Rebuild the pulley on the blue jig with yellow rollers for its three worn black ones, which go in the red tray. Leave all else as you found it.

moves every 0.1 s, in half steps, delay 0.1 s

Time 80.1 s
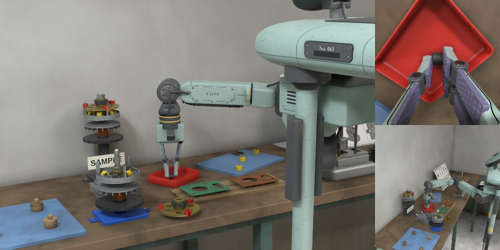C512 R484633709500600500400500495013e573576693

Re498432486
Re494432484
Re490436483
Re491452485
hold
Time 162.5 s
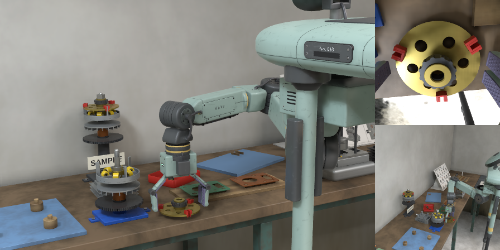C512 R491637635500600500594500534120e561575693

hold
R500500500500502500478
hold
hold
hold
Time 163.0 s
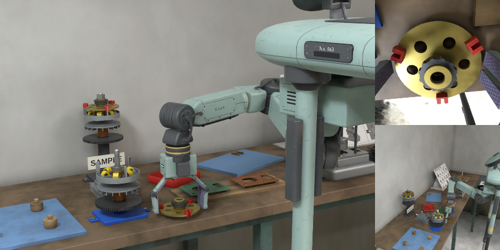C512 R491637635500600500594500533108e561575693

hold
hold
hold
hold
hold
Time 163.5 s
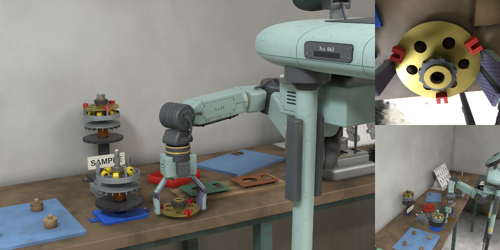C512 R491637635500600500594500533107e561575693

hold
R500488500
R500474500
R500452500
R498434499
R497426501e499470493
R496428500e496474494
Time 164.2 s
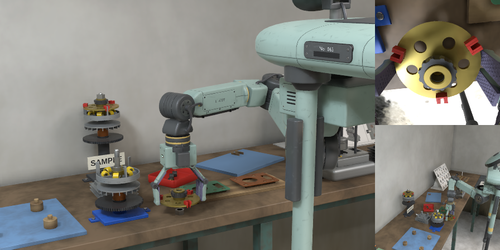C512 R491627635500600500595500533107e562569692

R493428501
R489430500
R487428499
R483430499500498500500
R478430499
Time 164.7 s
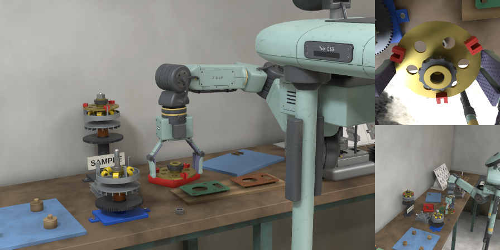C512 R489609635500600500594500533107e559561689

R472436499
R463442499e465476485
R454444500
R444456499
R439470499502498501500
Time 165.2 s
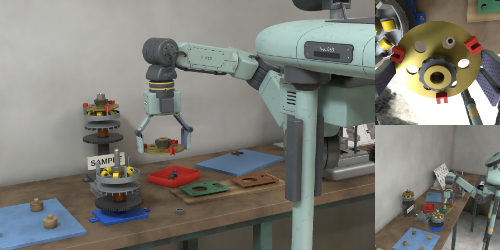C512 R480594635500600499594500534107e550554685

R431484498
R431492498
R431498498499498502500
R430500500
R435504500
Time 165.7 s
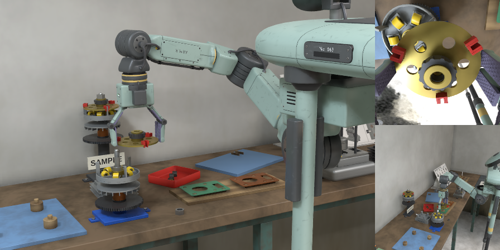C512 R462591634500600499594500535107e536552679

R444506499
R463510499502498501500
R485514500
hold
hold
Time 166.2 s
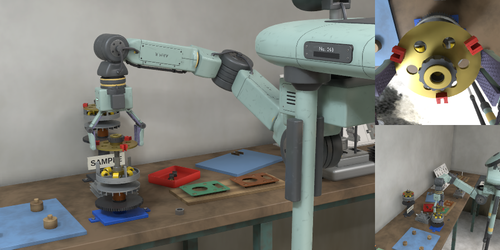C512 R452594634500600500593500536107e530553676

R500498500
hold
hold
R502500501
R502504501e500510504
R502508501
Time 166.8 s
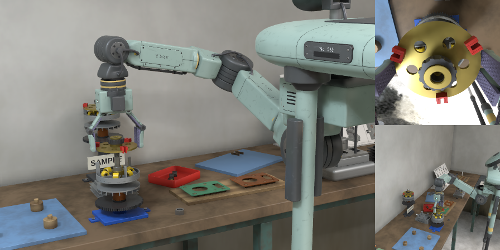C512 R452594634500600500593500536107e530554677

R500512500
R501518498
R501524498
R500524500
R500520500
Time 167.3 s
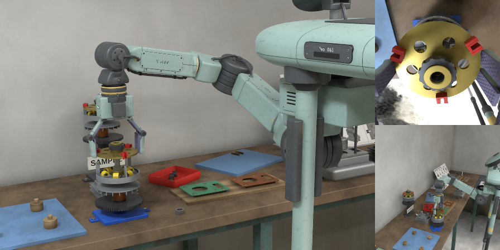C512 R452599634500600500593500536107e529557678

R500512500
hold
hold
hold
R502500501500502500500
R502504501
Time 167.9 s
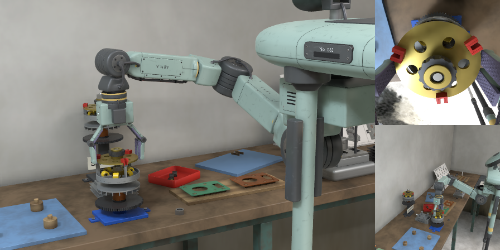C512 R452602634500600500593500536107e530558678

hold
R500502500
hold
hold
hold
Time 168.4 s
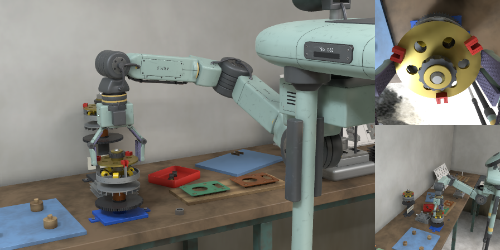C512 R452603634500600500594500535107e530558679

R500502500
R500508500
R500512500
R500512500
R500508500
R502504501
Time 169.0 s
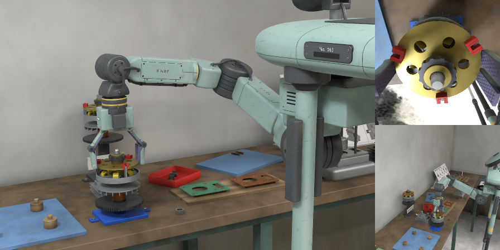C512 R452606634500600500594500535107e530560679

R502502501
hold
R500500500
hold
R500502500500500500510
R500502500500500500508
hold
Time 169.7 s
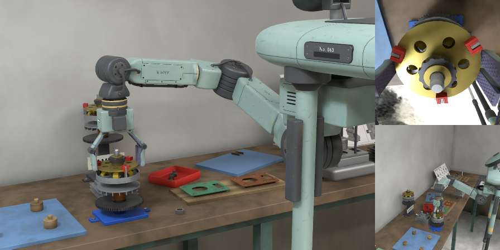C512 R453606634500600500594500535109e530560679

hold
R500496500
R500484500
R503468499500498500500
R505458498500486500500
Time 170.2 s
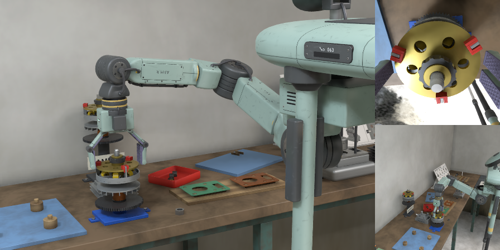C512 R453605634500600500594500535115e530558679

R513458499500470500500
R528464501500440500500
R540470502500412500460e519518517
R549474502500392500460e523522521
R552480501500388500460e534504517
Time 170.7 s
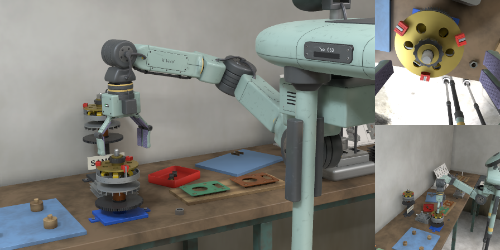C512 R459595634500600500566500575112e534559681

R556484501500384500460e544490515
R556484501500382500460e543490512
R554488502501384498468e543490512
R554492502501382498500e540498513
R556502501500382500500e543500512
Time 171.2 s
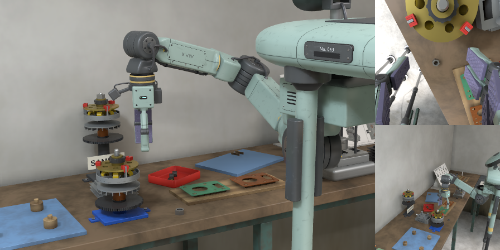C512 R473591635500600500470500595069e545558685

R556514501500384500500e549502513
R554538502501392498500e550510515
R550560500501406498500e547524518
R546592500501426498500e546536520
R536614503500446500500e545536517
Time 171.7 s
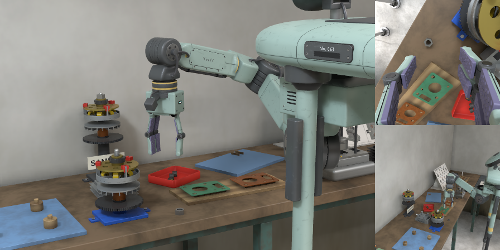C512 R487600635500600500405500533060e557562689

R523622502498468499500e530544516
R513614499498484499500
R507588499
R503556499
R500526500
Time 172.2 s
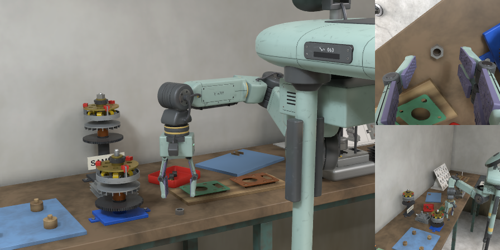C512 R491627635501600500401501512060e561572692

hold
hold
hold
hold
R502514501500500500473
R502528501
